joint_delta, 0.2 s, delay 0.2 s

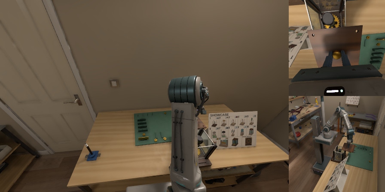R joints -2 30 -44 101 25 59 -52, 491 -250 268, 1 1 -100, -3 100 1, 27. Torso joints 599. Base. Camera 12 142 810, 83 -7 -55, -9 -100 0

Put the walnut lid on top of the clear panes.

R523436465620476441421489 B500500500
